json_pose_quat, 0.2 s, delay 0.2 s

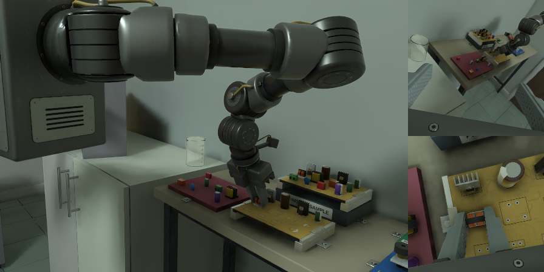R 486 -336 48, 43 -10 -90, -23 -97 0, 23. L 386 311 333, 42 -86 -28, -86 -47 17, 110. Base. Camera -278 -702 387, 79 57 -21, 59 -81 3
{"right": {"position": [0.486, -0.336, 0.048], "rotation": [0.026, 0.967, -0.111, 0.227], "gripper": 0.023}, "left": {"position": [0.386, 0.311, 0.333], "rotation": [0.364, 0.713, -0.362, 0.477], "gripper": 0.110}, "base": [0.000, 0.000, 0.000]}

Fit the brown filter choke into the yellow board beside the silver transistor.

{"right": {"position": [0.486, -0.336, 0.047], "rotation": [0.025, 0.967, -0.111, 0.226], "gripper": 0.038}, "left": {"position": [0.387, 0.311, 0.333]}}
